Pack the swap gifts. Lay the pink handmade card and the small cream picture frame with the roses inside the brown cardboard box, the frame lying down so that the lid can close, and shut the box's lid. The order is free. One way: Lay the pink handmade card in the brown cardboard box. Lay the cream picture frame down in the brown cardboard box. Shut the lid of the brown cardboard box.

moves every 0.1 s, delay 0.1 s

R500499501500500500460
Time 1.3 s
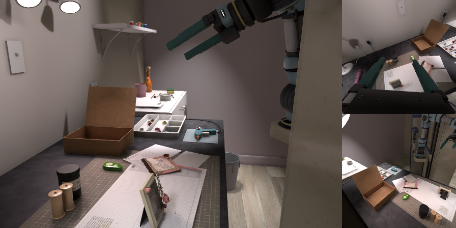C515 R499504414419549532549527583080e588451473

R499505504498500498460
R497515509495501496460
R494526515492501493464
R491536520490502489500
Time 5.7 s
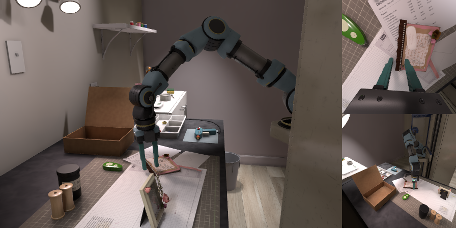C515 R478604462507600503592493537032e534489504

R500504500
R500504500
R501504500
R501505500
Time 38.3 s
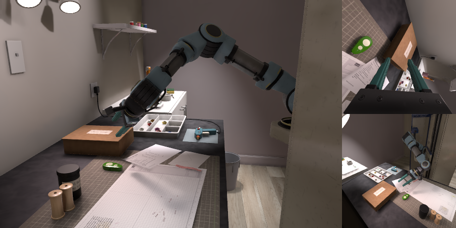C515 R446571479450560562471420553049e530495502

R509484492
R505491496
hold
hold
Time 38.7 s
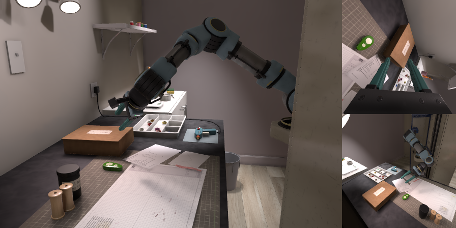C515 R449565476450560562471420553049e533490500

hold
hold
hold
hold
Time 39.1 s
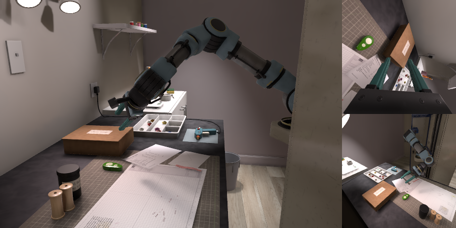C515 R449565476450560562471420553049e533490500

hold
hold
hold
hold
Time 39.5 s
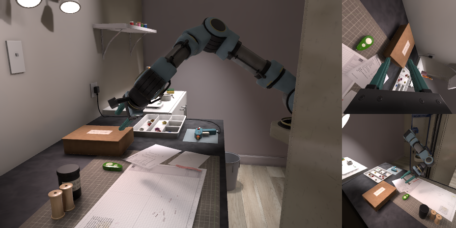C515 R449565476450560562471420553049e533490500

done
